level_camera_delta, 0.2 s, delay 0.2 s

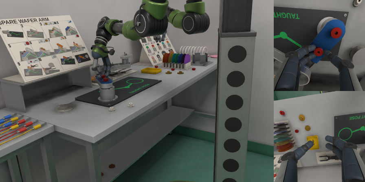R 134 174 1577, 0 100 0, -60 0 -80, 32, tips 0 -25 145, 12 24 147, -12 24 147. L -187 290 1223, 1 100 1, -60 1 -80, 16, tips 0 17 145, 12 -18 147, -12 -15 146. Base. Camera 403, -2 30 95, 100 6 0

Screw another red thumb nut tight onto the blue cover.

R500500500500500500499t500501500i500500500m500500500 L500500501500606501485t500490496i500510497m500507498 B500500500
